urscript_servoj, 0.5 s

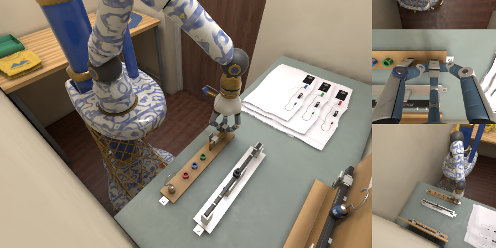R joints -14 26 19 109 -13 46 -27, 445 208 65, 2 0 -100, 40 92 1, 20, tips 0 -18 146, 16 10 146, -15 8 145. Torso joints 516. Base. Camera 710 -205 613, -50 44 -75, 68 74 -2
servoj([-0.2371, 0.4574, 0.3281, 1.9026, -0.2202, 0.7974, -0.4753])
rq_move(220)
set_thumb([0.000, -0.018, 0.146])
set_index([0.016, 0.010, 0.146])
set_middle([-0.015, 0.008, 0.145])
set_torso([0.516])
set_base([0.000, 0.000, 0.0000])

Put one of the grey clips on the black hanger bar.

servoj([-0.1861, 0.4492, 0.3383, 1.7012, -0.1850, 1.0078, -0.5706])
rq_move(246)
set_thumb([0.000, -0.002, 0.137])
set_index([-0.006, -0.003, 0.131])
set_middle([0.005, -0.003, 0.133])
